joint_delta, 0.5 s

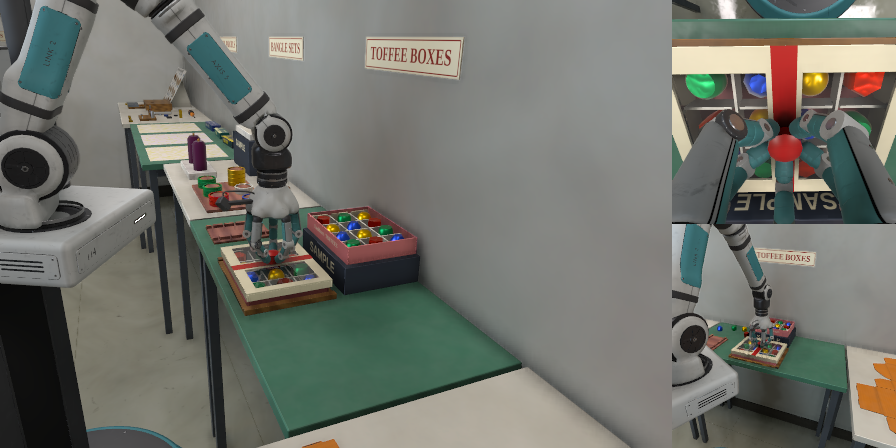R joints -20 14 128 1 39 -44, 439 143 61, -1 1 -100, 44 90 0, 27, tips 0 -21 146, 21 -7 146, 13 18 146, -12 17 146, -19 -6 146. Torso joints 605. Base. Camera 631 -783 473, -6 94 -34, 100 8 3

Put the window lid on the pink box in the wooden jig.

R500501500501500499518t500490500i509497500m506508501r494508500l490497500 B500500500
